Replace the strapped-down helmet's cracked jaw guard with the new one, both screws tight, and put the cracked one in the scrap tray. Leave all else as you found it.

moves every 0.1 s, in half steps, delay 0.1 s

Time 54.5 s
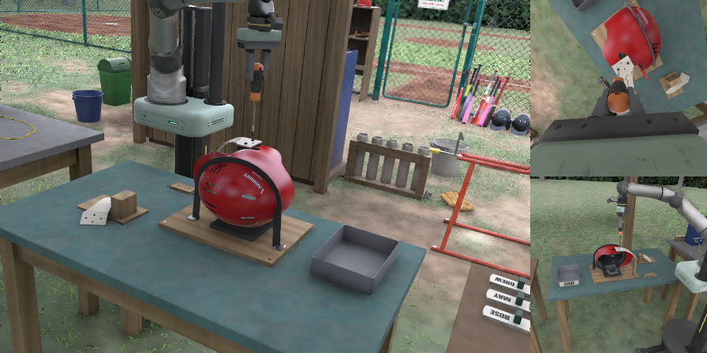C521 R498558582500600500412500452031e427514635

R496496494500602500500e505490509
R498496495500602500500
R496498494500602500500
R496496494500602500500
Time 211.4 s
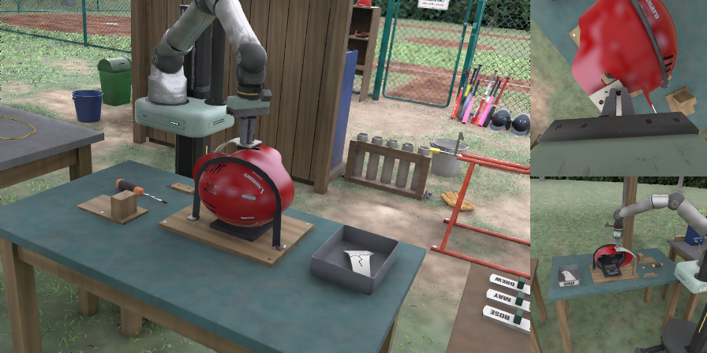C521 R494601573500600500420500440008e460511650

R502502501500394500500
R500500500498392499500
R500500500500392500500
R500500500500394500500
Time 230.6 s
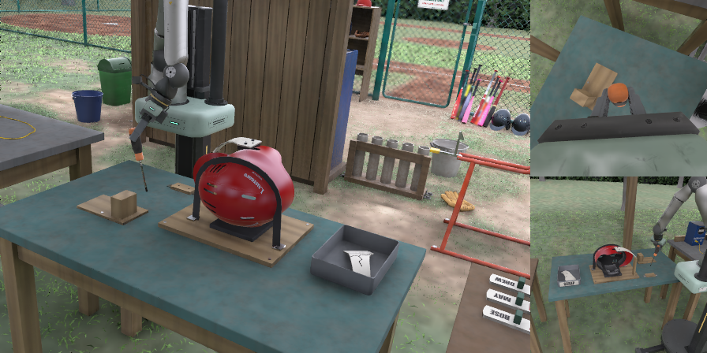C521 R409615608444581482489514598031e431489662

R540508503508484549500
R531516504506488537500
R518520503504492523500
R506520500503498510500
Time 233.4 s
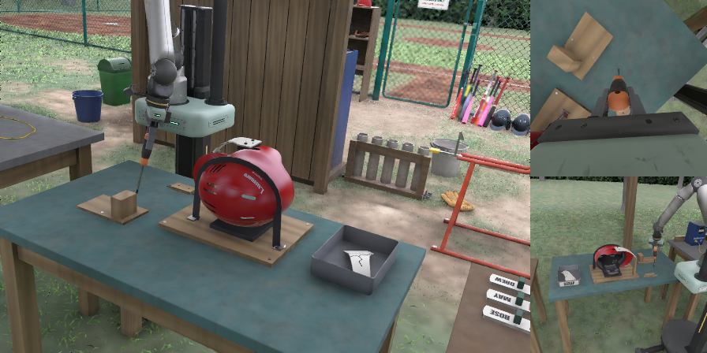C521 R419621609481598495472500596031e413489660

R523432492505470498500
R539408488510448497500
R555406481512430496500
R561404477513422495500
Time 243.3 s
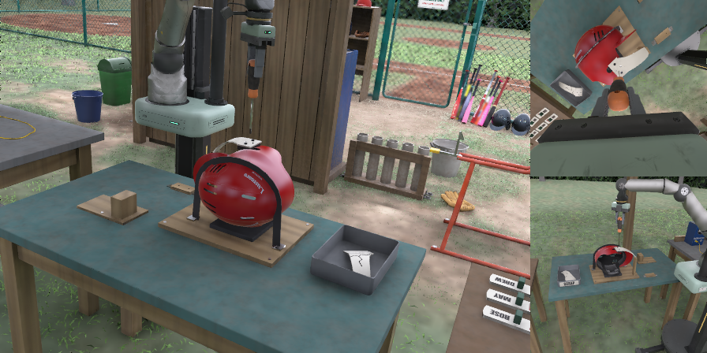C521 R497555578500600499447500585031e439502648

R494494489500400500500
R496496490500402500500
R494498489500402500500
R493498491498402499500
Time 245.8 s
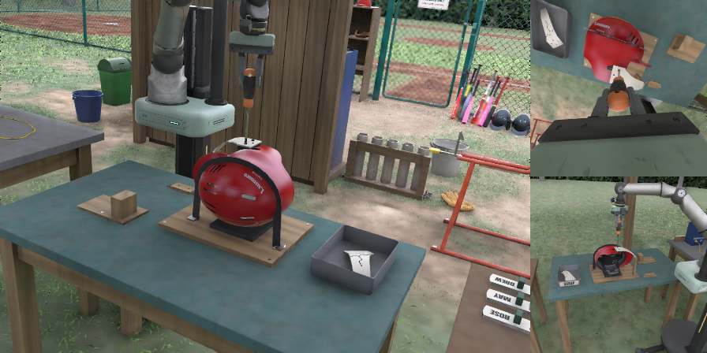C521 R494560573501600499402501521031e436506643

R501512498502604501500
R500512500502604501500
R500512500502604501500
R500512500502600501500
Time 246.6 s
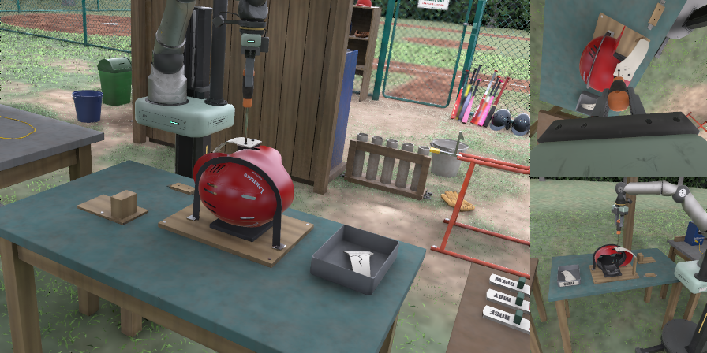C521 R493560573501600499504501600031e440503647

R500512500502550501500
R500512500502550501500
R499512502502552501500
R501512503502552501500
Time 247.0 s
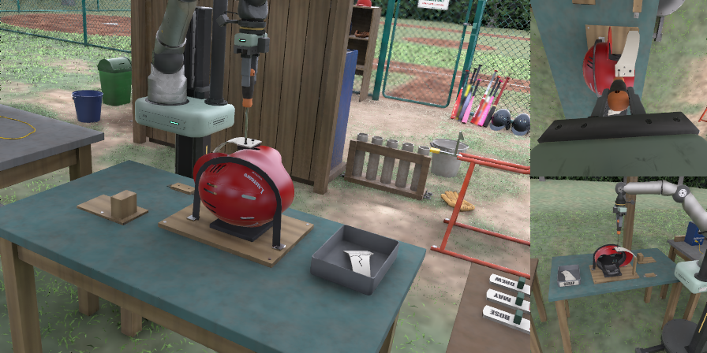C521 R493560573501600499541500591031e442503648

R500510500502550501500
R500510500502550501500
R502510501502550501500
R501510503502552501500
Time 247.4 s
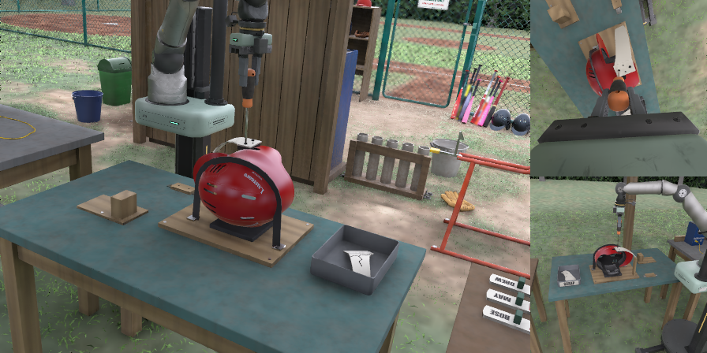C521 R493561573501600499572500569031e443502649

R502510501502552501500
R502510501502552501500
R500510500502552501500
R500510500502552501500
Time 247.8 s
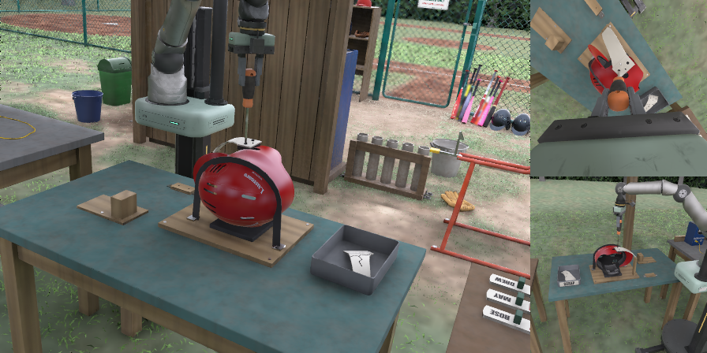C521 R494561573500600499593500538031e445502650

R500510500502552501500
R502510501502550501500
R501510503502540501500
R500510500502528501500
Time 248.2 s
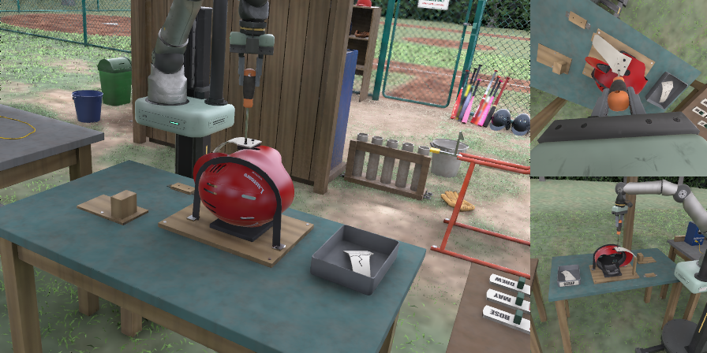C521 R494561573500600499600500502031e447502651

R500510500502522501500
R500510500502520501500
R502510501502520501500
R502510501502520501500
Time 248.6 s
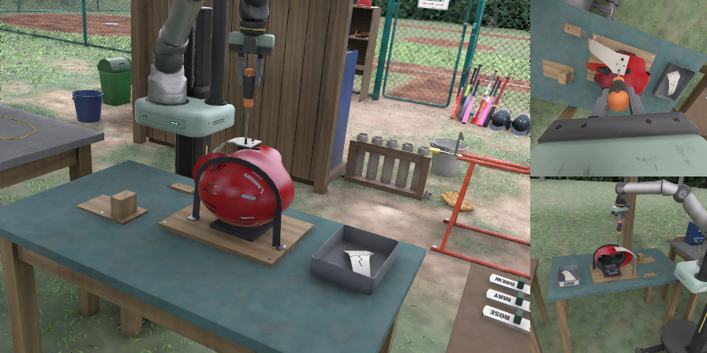C521 R494561573500600499599500486031e447502651

R500510500502520501500
R500510500502522501500
R500510500502522501500
R500510500502520501500
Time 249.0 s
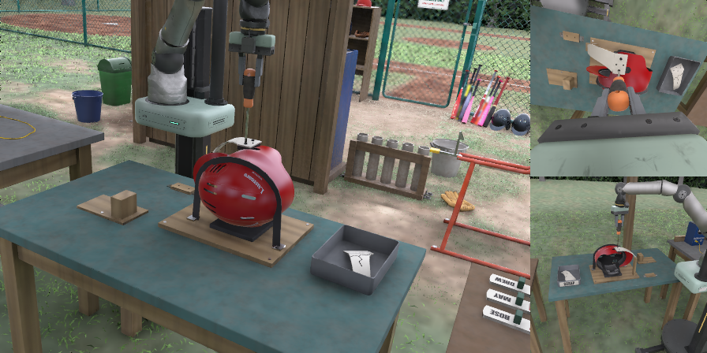C521 R494561573500600499597500474031e448502652

R499510502500520500500
R500510500500522500500
R500510500502522501500
R500510500502522501500
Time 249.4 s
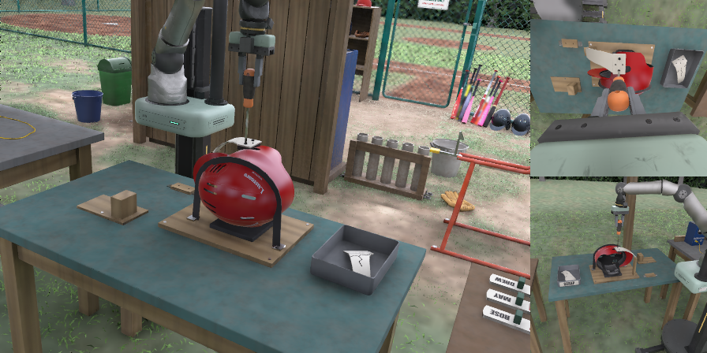C521 R494561574500600499593499462031e448502652

R502510501502522501500
R502510501502522501500
R500500500500498500500
hold
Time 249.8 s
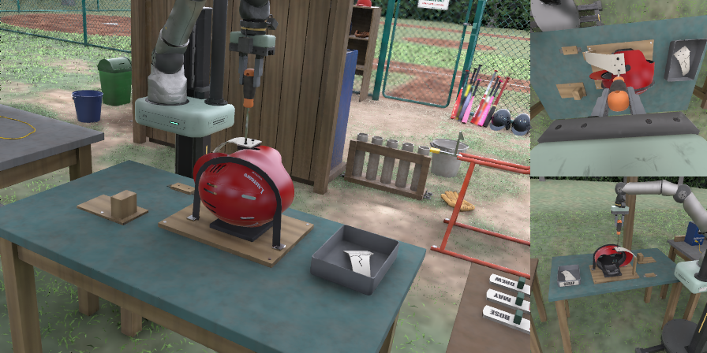C521 R494561573500600499587500451031e449502652

hold
hold
hold
R500500500500506500500
R500498500500514500500
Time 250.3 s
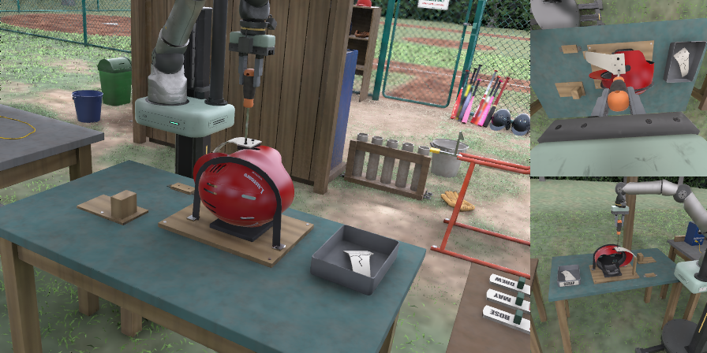C521 R494561574500600499589499454031e449502653

R500490500
R500482500500504500500
hold
hold
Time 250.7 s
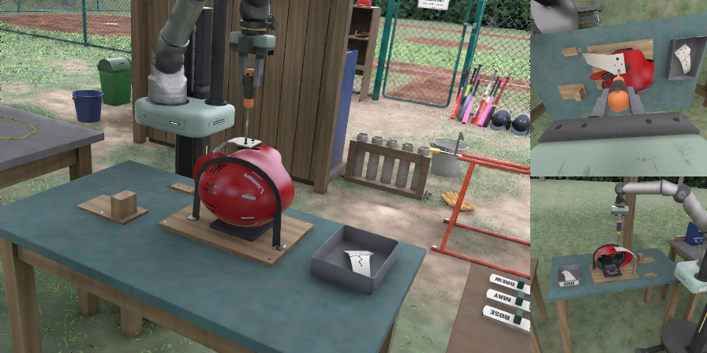C521 R494561573500600499586500450031e449502652

R499490502498494499500
R500496500498488499500
R500500500500490500500
R500494500
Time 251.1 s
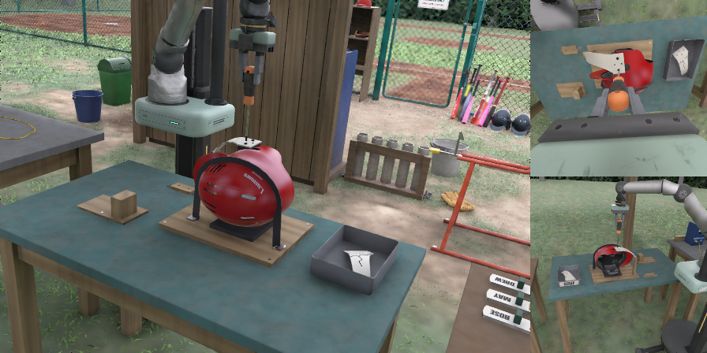C521 R494559574500600498588499453031e449501653

hold
hold
hold
R500500500
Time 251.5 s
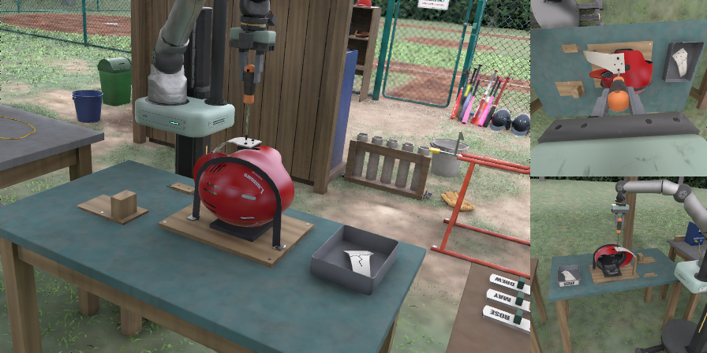C521 R494558573500600498589499455031e448501653

R498494499
R498476499
R500454500
R500450500
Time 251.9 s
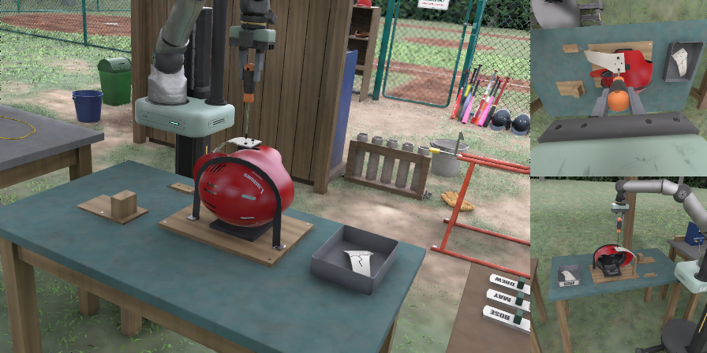C521 R494556573500600499589499455031e448502653

R500458500
R500476500
hold
hold
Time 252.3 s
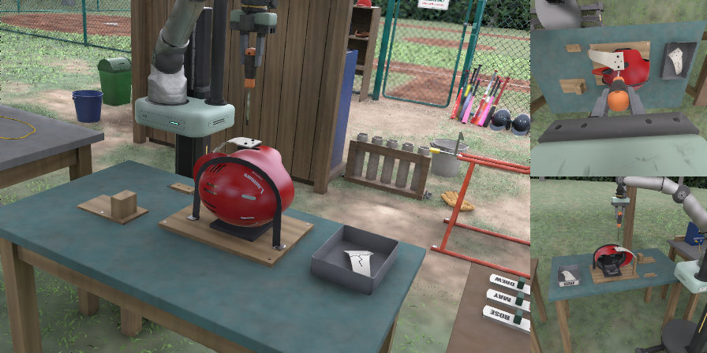C521 R494547573500600499589499455031e449503652

hold
hold
B500496500
B500486500
B500472500
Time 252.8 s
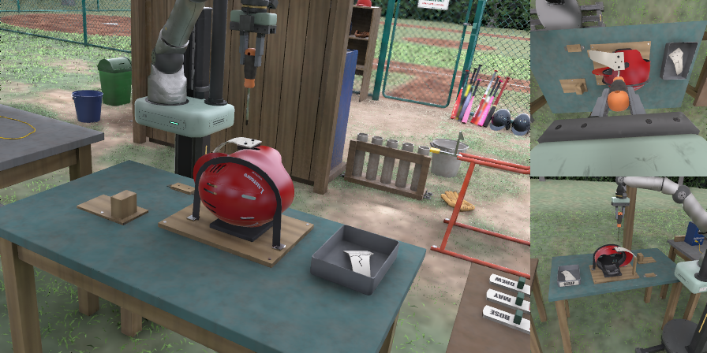C521 R493548574500600499589499455031e449503652

B500458500
B500448500
B500443500
B500443501
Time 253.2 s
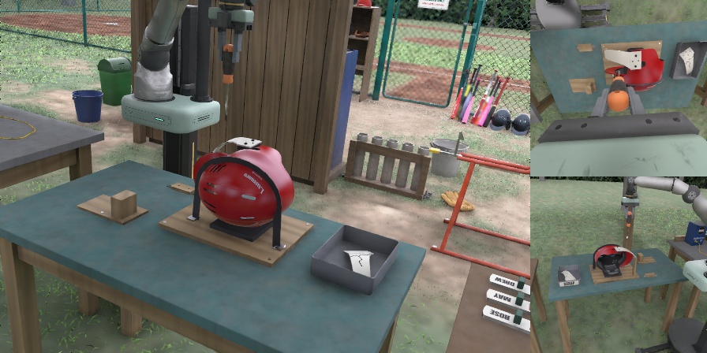C521 R476547583500600499589499455031e434503660

B501447501
B501455500
B500466500
B500480500
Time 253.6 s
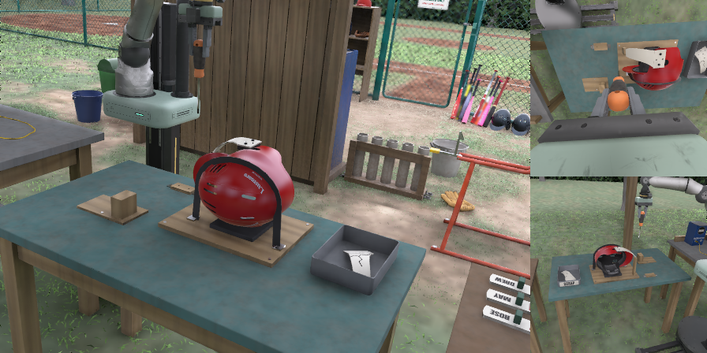C521 R456547594500600499589499455031e414503671

hold
hold
hold
hold
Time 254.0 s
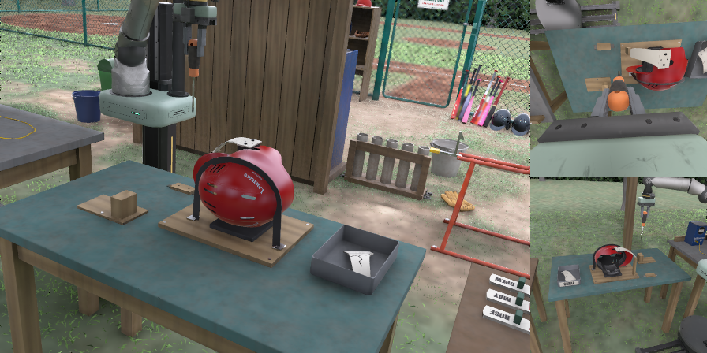C521 R454547595500600499589499455031e409503674

hold
hold
R491500507494500504500
R479506515489500506500
R465538527484500507500
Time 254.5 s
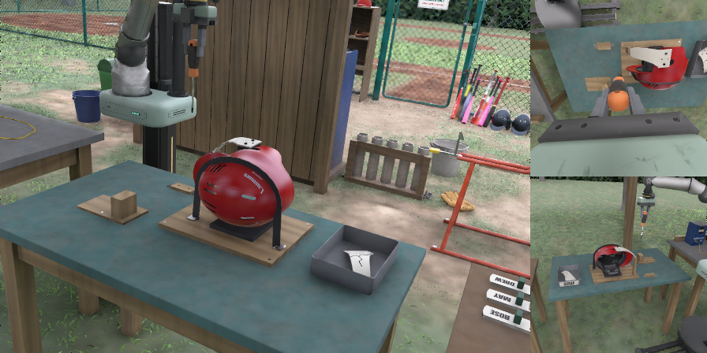C521 R453548596499600497589500455031e409501675

R454576533484500508500
R449594540483500510500
R447598541483502510500
R447600541483502510500
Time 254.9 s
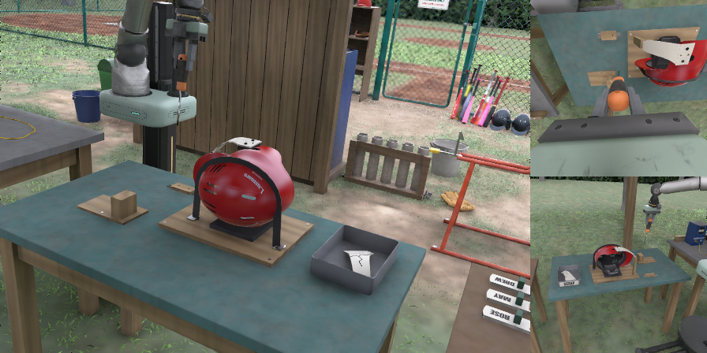C521 R444562603493598484589499455031e403489689

R447600541483500510500
R449600542484500508500
R447600541484500508500
R449600540483500510500
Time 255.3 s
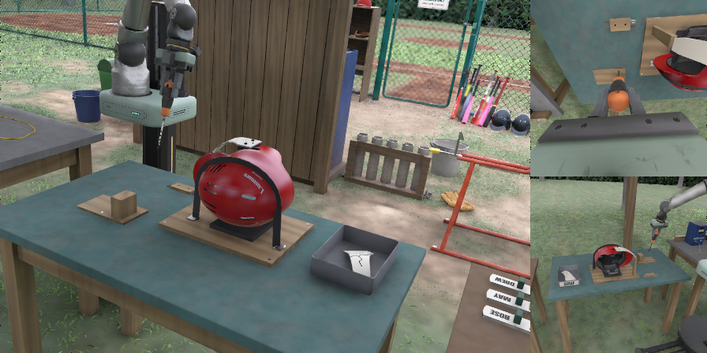C521 R432584611486595471589500454031e401484697

R449600540483500510500
R449600540483500510500
R450598538484502508500
R456592534484502508500
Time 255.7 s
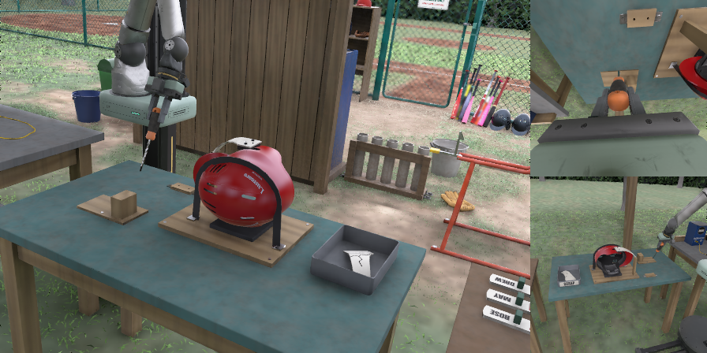C521 R421606620479589459589500455031e409486699

R462580530486500507500
R473556524489500506500
R483534515
R493524506
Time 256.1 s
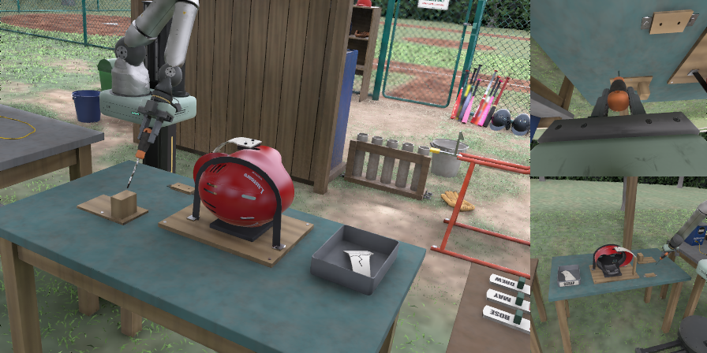C521 R413623627474583450589500454031e436500707

R500528506
R515540528513500495500
R526552552527500487500
R529562557535500482500
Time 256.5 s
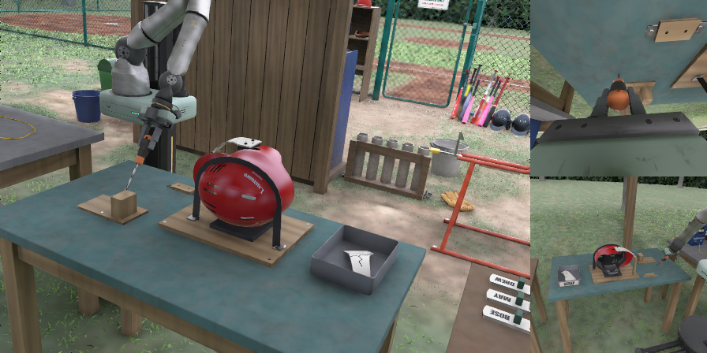C521 R413630630475584452589501454032e443507708

R532568560536500480500
R528572553539500479500
R523574544539500479500
R518568529534500481500
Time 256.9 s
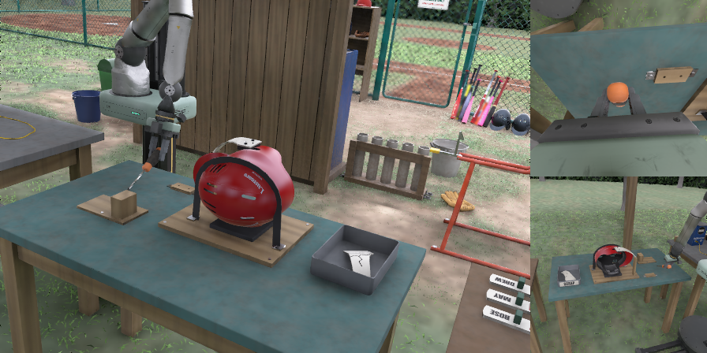C521 R419645643486596475589501454032e426503686

R515560521528500483500
R508546512523500486500
R506534507517500490514
R503518503
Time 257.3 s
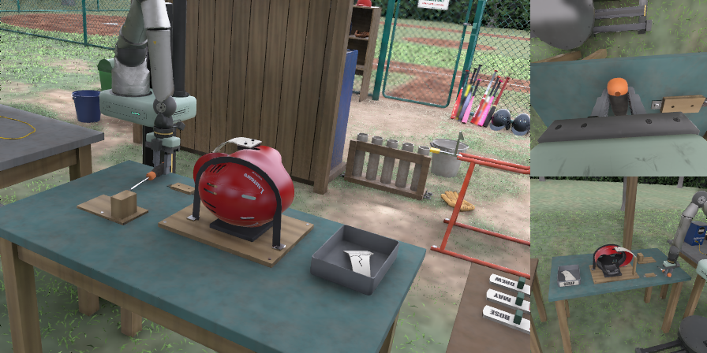C521 R422658647497600496589500454032e408511665

R501506503503502497500
hold
hold
hold
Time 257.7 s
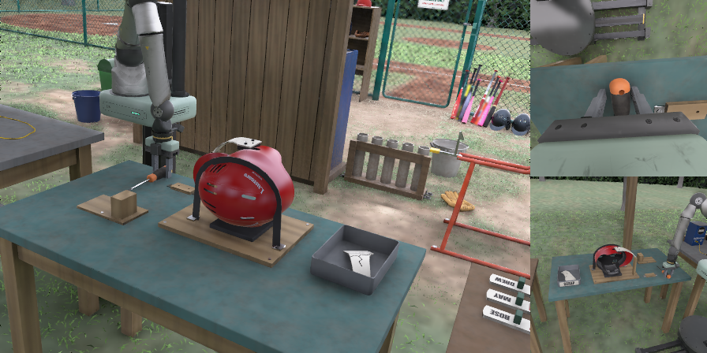C521 R422660648500600500589500454046e403514661

hold
R500484500
R500466500500498500524
R498444499
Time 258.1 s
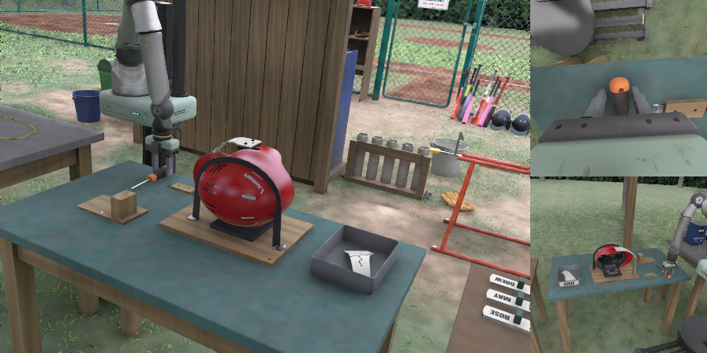C521 R423658648500600500589500454046e402513661

R498428499
R500414500e429446532
R500406500e428444540
R499410497
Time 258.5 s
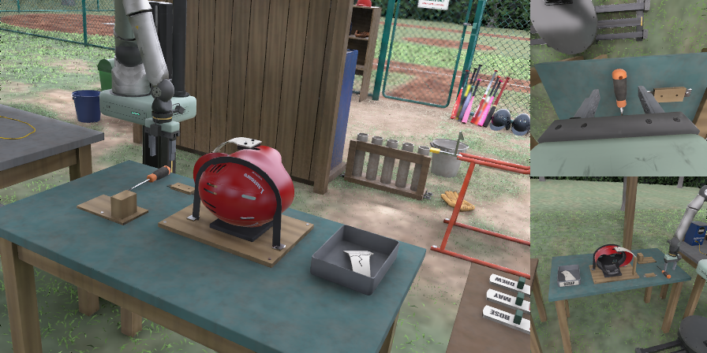C521 R422641648500600499589500454070e390502667

R500424500
R502448501
R500470500
R500486500
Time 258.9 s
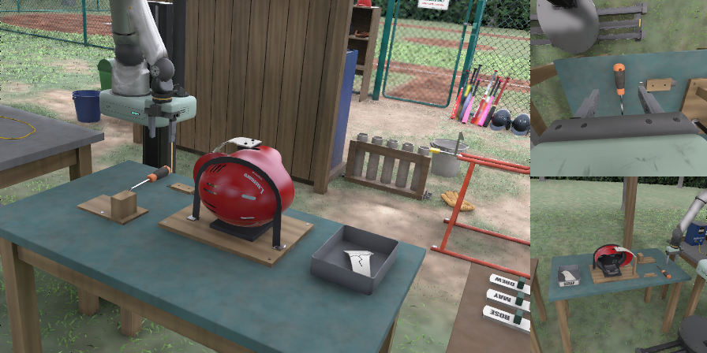C521 R422627648500600499589500454070e381493676

hold
hold
hold
hold
